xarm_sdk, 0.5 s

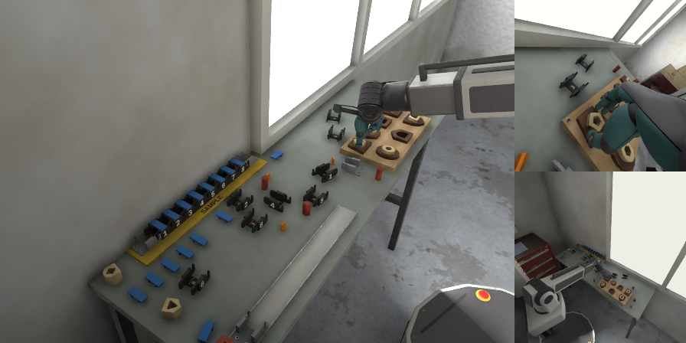R 613 127 45, 1 -1 -100, 59 -81 1, 41, tips 15 20 121, 24 76 123, 6 77 123, -8 29 68, -17 31 60. Base. Camera -68 1010 761, 63 -46 -62, -59 -81 0
arm.set_servo_cartesian([612.7, 127.0, 44.9, 179.4, 0.1, 36.1])
arm.set_gripper_position(378)
arm.move_thumb(14.9, 19.9, 121.5)
arm.move_index(23.9, 76.1, 123.0)
arm.move_middle(6.2, 76.5, 123.3)
arm.move_ring(-7.8, 28.6, 67.7)
arm.move_little(-17.4, 30.6, 59.7)
base.move(0.0, 0.0, 0.0)

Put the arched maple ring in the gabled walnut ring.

arm.set_servo_cartesian([612.4, 126.8, 76.9, 179.4, 0.1, 36.2])
arm.set_gripper_position(390)
arm.move_thumb(15.0, 18.7, 121.5)
arm.move_index(23.4, 75.8, 123.0)
arm.move_middle(6.2, 76.3, 123.3)
arm.move_ring(-8.2, 31.1, 76.3)
arm.move_little(-17.7, 31.9, 67.1)
base.move(0.0, -0.1, 0.0)
